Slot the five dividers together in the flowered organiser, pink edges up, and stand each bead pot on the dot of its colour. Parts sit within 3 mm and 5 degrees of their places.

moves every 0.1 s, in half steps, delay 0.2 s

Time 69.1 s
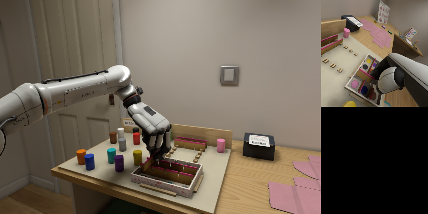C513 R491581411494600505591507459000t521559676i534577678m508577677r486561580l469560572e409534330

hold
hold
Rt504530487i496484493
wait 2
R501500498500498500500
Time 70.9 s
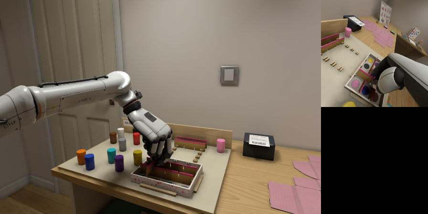C513 R492586410495600509592508462000t521559676i534577678m508576677r486561580l469560572e407533326

R501508496
R503508497i496483493
R506508496499498502500
R506508496500496500500
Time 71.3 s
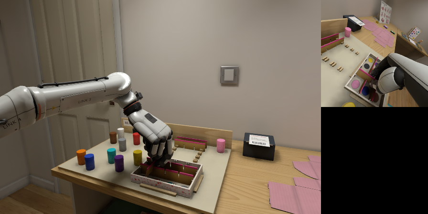C513 R492587410495599509592508462000t522559676i533577678m508576677r486561580l469560572e407533326

R505506498499496497500
R503506497499500497500
R501506496499506497500t503530487
R501508498498508495500
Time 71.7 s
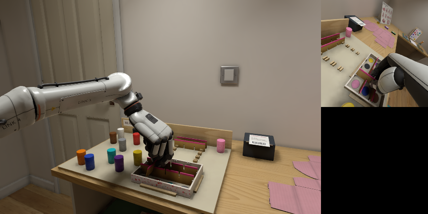C513 R492587410496600508593507464000t521559676i533577678m508576676r486561580l469560572e407533325

R498508499494506492500
R496508501492504487500
R491508501488500479500
R488508504488496475500
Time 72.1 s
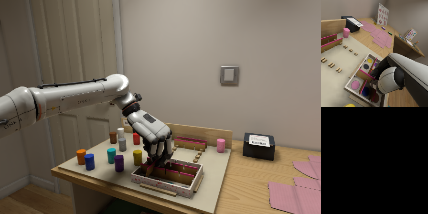C513 R492587410502600505591500460000t521559676i533576678m508576677r486561580l469560572e407533326

R488510504488496475500
R492512504491498482500
R497516501
R501512498500500500500
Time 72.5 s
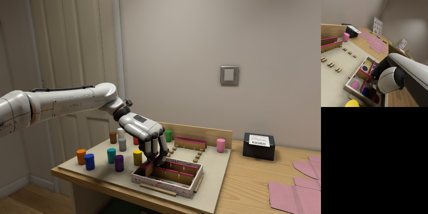C513 R491588411519598498591482462000t521559676i533577678m508576677r486561580l469560572e405533325

R501510496502500505500
R501510498
R501510498
R501510498
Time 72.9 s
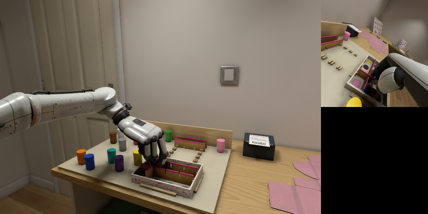C513 R491591411517598498591483462000t521559676i533577678m508576677r486561580l469560572e405533325

R501510498
R501510498
Rt502529487i496482492
hold
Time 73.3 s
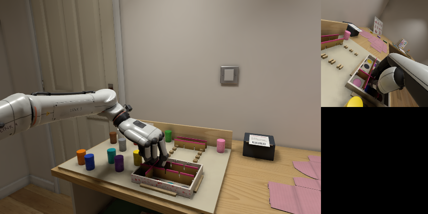C513 R491592411518598499591483462000t521559676i533577678m508576677r486561580l469560572e405533325

hold
hold
R501500498500500500500
hold
hold
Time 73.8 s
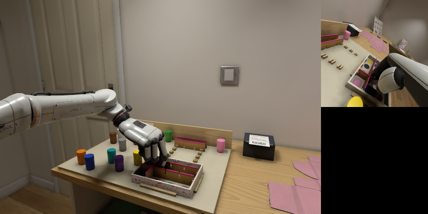C513 R491592411518598498591483462000t521559676i532577678m508576677r486561580l469560572e405533325

hold
R501498498
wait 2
Rm500487494
R500500500t501522491i498486494m500490495
R501504498t500508497i499495498m500497498
R501508498501500503500t500499500i500501500m499500500
R501508498t500499500m499501500r501500500l499500500
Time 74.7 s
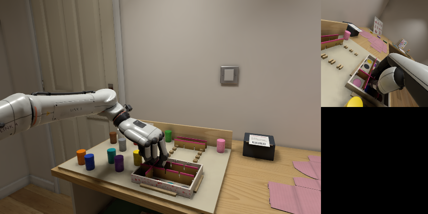C513 R491592411518598498591483462000t521558676i533577678m509576677r486561580l469560572e405533325

R501508498500500500500t500499500i500502500m500502500
Rt500498500i499502500m500502500
Rt500495500i500505500m500505500r499499502l501500502
R500498500t500493500i500505500m500505501r499498506l501499503
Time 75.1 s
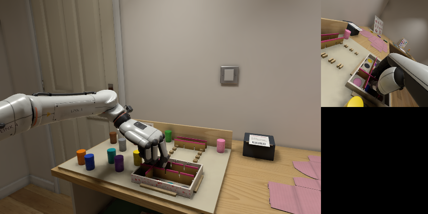C513 R491593410517599499591484462002t521555676i533579678m508578677r487561580l468560572e405533325

Ri501503500m501504501r499498505l502497508
Rt500498500r500498509l501498505
Ri501501500l501498507
R501486498i501500500r500499507l501498506
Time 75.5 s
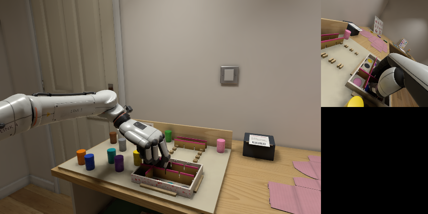C513 R491593411517599499591484462013t521549676i533583678m509583678r486558587l469557579e405533325

R501462498r500500503l501498504
R504448506501492498500r500500502l500500502
R515450522499480496500l500500501
R528462540501464492500
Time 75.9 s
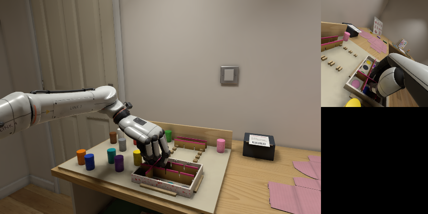C513 R491586411518598499592483464013t521549676i534583678m509584678r486558593l470555584e405533324

R540480554503452491500
R545492560504444489500
R548498561505440487500
R547498561507442486500
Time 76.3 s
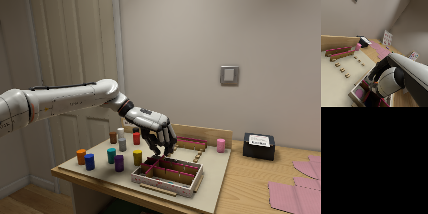C513 R500581423522597506597478496013t521549676i534583678m509584678r486558594l470555585e405533323

R548500561507442486500
R543500558507446487500
R540500550506452489500
R538498543508456490500
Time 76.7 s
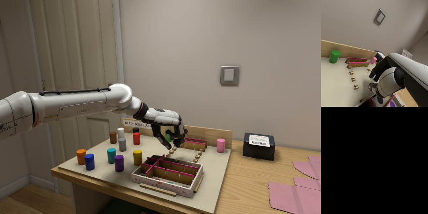C513 R510582437525595518588470536013t521549676i534583678m509584678r486558594l470555585e407533324

R534498537508462490500
R530498534507466492500
R527498531505470493500
R528498529505472493500
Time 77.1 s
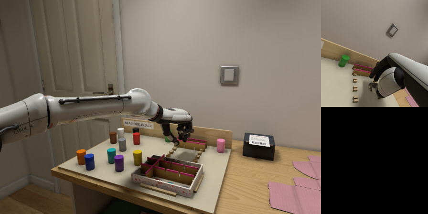C513 R517581447524593527571464560013t521549676i534583678m509584678r486558594l470555585e412534329

R529500531505470493500
R529502531505470493500
R529502533505470493500
R525502532504470495500
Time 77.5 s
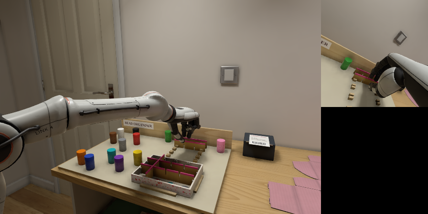C513 R523581454522592533554460574013t521549676i534583678m509584678r486558594l470555585e420536334

R522506527504474495500
R516506520506480496500
hold
R501498503
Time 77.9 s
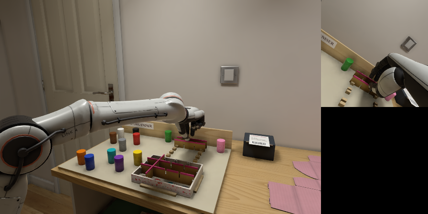C513 R528583461519590539538457582013t521549676i534583678m509584678r486558594l470555585e429540340

hold
hold
hold
hold
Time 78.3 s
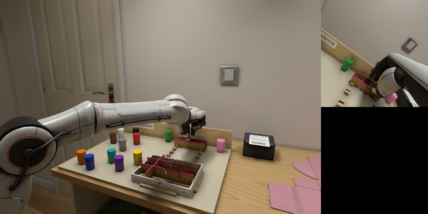C513 R528583461518590540537456582013t521549676i534583678m509584678r486558594l470555585e429540340

hold
R497518497
R497538497
R497544497499500502500
R499534497
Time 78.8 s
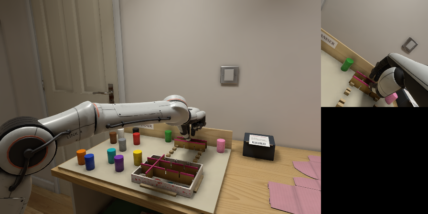C513 R528586461518590540537456582013t521549676i534583678m509584678r486558594l470555585e429540340

R499518497
hold
hold
hold
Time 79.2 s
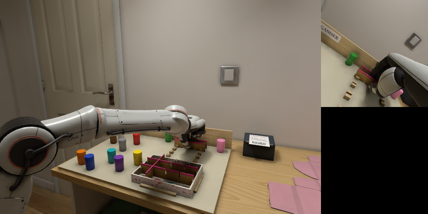C513 R528592461518590540537456582013t521549676i534583678m509584678r486558594l470555585e429540340

Rt501501500i500498500m500498500
Rt501504500i500496500m500495500
Ri500496500
Ri500495500m500495500
Rt500503500i500495500m500495500
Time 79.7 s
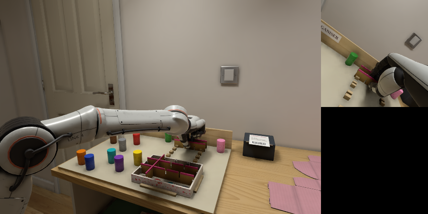C513 R528592461518590540537457582006t522552676i534580678m509579678r486558594l470555585e429540340

Ri500495500m500495500
Rt500499500i499500500m500500499
Rt501512496i498495498m499495497r500500498l501501498
Rt502525490i497490495m499490494r500500496l501501496
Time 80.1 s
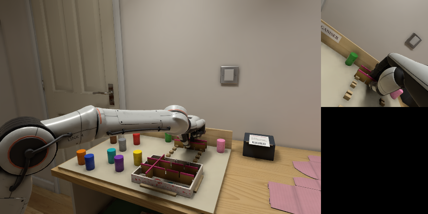C513 R528592461518590540537457582001t522553677i534576678m509576678r486558594l470555585e429540340

Rt504532486i497485493m499486492r500500496
Ri497486494r500500496l501501496
Rm499486493r500500496l501501496
Rr500500496
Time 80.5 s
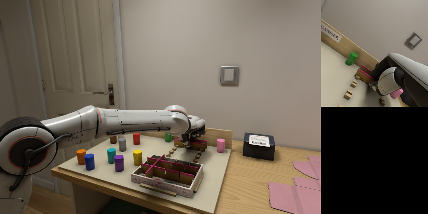C513 R528592461518590540537457582000t522556675i534574677m509575677r486558589l470556580e429540340

Rr500501496l500501497
Rr500501496l500501497
R498492499
R499470497501502498500t503529488r499501496l500501497
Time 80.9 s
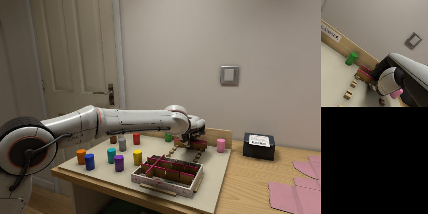C513 R528592461518590539537457582000t522556675i534575677m510575677r486558584l470558576e429540340

R498448495500504500500
R488440481498516506500
R481448464496528511500t503530487r500502498l500501499
R477452456496536511500
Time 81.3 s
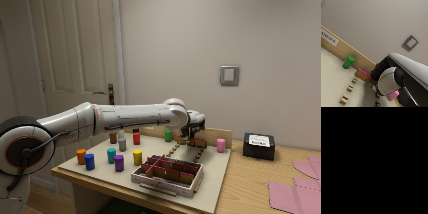C513 R527584459518591538543458580000t522556675i534574677m510574677r486559580l469559573e427539339

R476470453493538513500
R476482453493538514500
R475486449493540514500
R475488445492544516500
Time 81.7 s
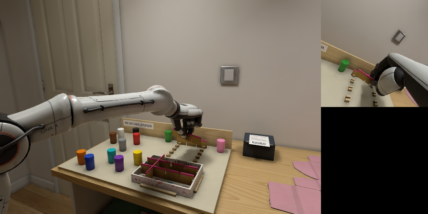C513 R522577449518594530567466566000t522556675i534574677m510574677r486561579l469560572e418535333

R474490440491548518500
R472496435490552518500
R471498431489556519500
R471498431489556519500
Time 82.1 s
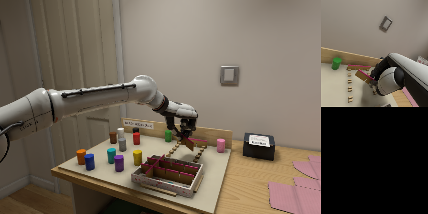C513 R516576436514597520590479539000t522556675i534574677m510574677r486561579l469560572e411534328

R469500430488556521500
R469500430488556523500
R471500431488554523500
R473504431488554523500
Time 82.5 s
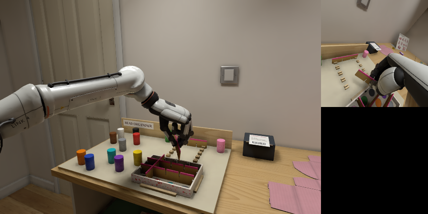C513 R510575420506599511600495498000t522556675i534574677m510574677r486561579l469560572e410534328

R474508436488550521500
R479516452490538516500
R487522470493522513500
R495518485495510507500
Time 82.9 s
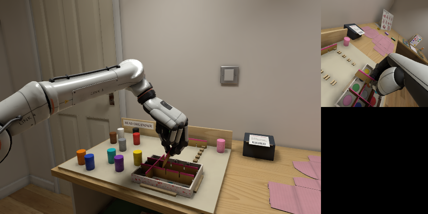C513 R504577407495600506593506463000t522556675i534574677m510574677r486561579l469560572e412534331

hold
hold
R498500499497500501500
hold
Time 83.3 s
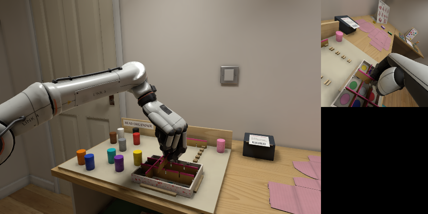C513 R503579405493600505591508459000t522556675i534574677m510574677r486561579l469560572e413534332

hold
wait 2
R500504500500498500500
R499508502499498497500
R498510499
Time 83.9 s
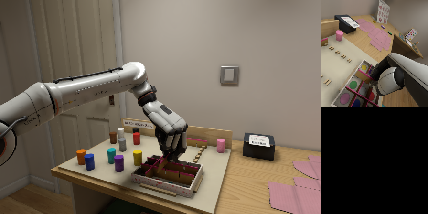C513 R503579405493600504591508459000t522556675i534574677m510574677r486561579l469560572e413534332

R498510499
R501508498
R501510498
R501510498
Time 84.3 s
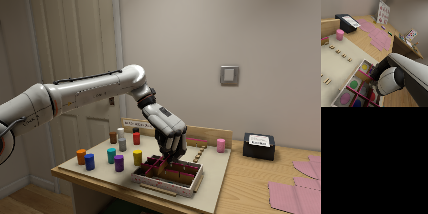C513 R503582405494600503591507460000t522556675i534574677m510574677r486561579l469560572e413534332

R501510498
R501510498
R501510498
R501506496
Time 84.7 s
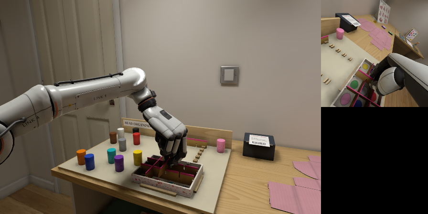C513 R504584405494600503591507460000t522556675i534574677m510574677r486561579l469560572e413534331

R503502497501500498500
R503502497501498498500
R503502497500496500500
R503502497500496500500
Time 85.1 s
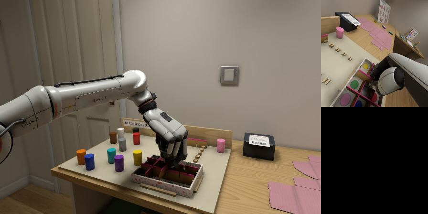C513 R504585405494600503591507460000t522556675i534574677m510574677r486561579l469560572e412534331

R503502499
R501500498499500497500
R501500498499506497500
R498500499498508495500
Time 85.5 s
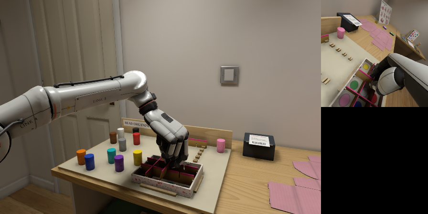C513 R505586405494600503592507462000t522556675i534574677m510574677r486561579l469560572e412534330

R496500499494506492500
R493500502493502485500
R488500504489498477500
R485500505488496475500i497488495
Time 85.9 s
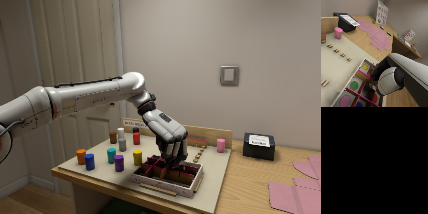C513 R504586405499600500591501458000t522556675i534574677m510574677r486561579l469560572e411534331

R487502506490496475500
R490504505493498483500
R496506501
R501508498499500502500
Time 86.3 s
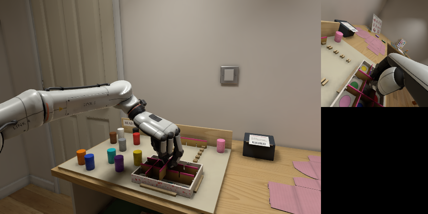C513 R503586405518598493590481461000t522556675i534574677m510574677r486561579l469560572e408533328

R501510498502500505500
R501510498502500505500
R501510498
R500510500
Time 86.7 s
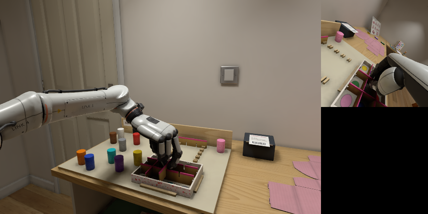C513 R503588406517598493590482461000t522556675i534574677m510574677r486561579l469560572e408533329

R498510499
R498508499
hold
hold
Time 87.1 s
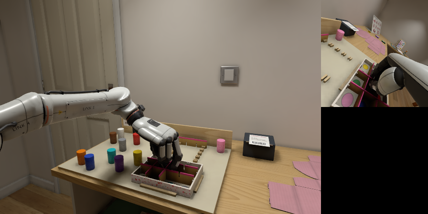C513 R503591406516598493590482461000t522556675i534574677m510574677r486561579l469560572e408533329

Rt501517494i498493498m499493497
R501500498t500502500i500499500m500499500
Rt500499500i500501500m500501500
Rt500499500i500502500m500502500
Rt500499499i500502499m500502499
Rt500498499i500502499m500502499
Rt500495500i500507500m500507500r500498503l500499502
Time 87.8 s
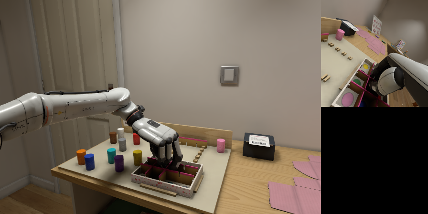C513 R503591405516598493590482461001t522554676i534576678m510576677r486561579l469560572e408533329

Rt500495501i500508501m500507501r500497509l501497507
R498494499t500498501i500505501m499505501r500499507l500498505
R498474499m499502501r500499504l501498507
R501454503500498500500t500500501r500500503l500500504
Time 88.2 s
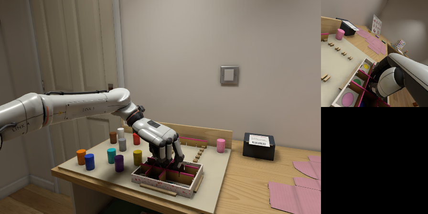C513 R503591405516598493590482461013t522549676i534584678m510583677r486558585l469557577e408533329

R510450520501484496500
R520460541503468491500r500500503l500500502
R526478558505456487500r500500503
R531492570507446486500r500500503
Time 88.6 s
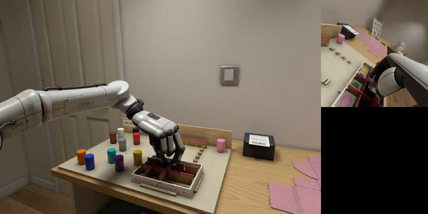C513 R504583409519598495593481468014t522549677i534584678m509584678r486558589l469557582e408533328

R533500575508442484500r500500503l501499501
R535498576510442482500r500499502
R534500573510442482500l501499501
R534500571510442484500
